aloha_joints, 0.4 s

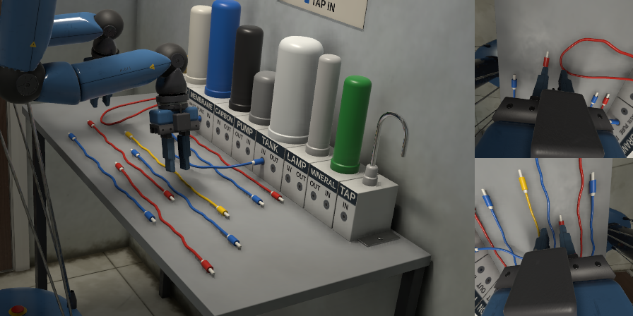R joints -2 -18 116 -15 -98 91, 324 -263 77, 1 -26 -97, -100 1 -1, 24. L joints -19 -15 114 -15 -102 106, 330 188 77, 2 26 -97, 100 0 2, 24. Torso joints 737. Base. Camera -358 -1495 684, 52 77 -38, 84 -53 9
[-0.331, -0.268, 1.991, -0.257, -1.781, 1.858, 0.25, -0.041, -0.313, 2.025, -0.265, -1.711, 1.583, 0.26, 0.737, 0.000, 0.000, 0.000]

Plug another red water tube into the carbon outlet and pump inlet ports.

[-0.324, -0.312, 2.003, -0.256, -1.761, 1.855, 0.25, -0.071, -0.355, 2.036, -0.259, -1.695, 1.622, 0.26, 0.737, 0.000, 0.000, 0.000]
